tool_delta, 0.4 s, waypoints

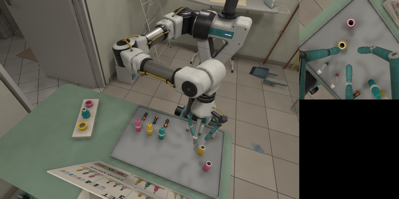R 204 584 345, 9 98 -16, -100 9 0, 44, tips 0 -28 199, 24 14 199, -25 14 199. Base. Camera 704, 1 72 69, 100 -1 0

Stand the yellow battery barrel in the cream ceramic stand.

R502475544490482500499t500501500i499500500m500500500 B500500500
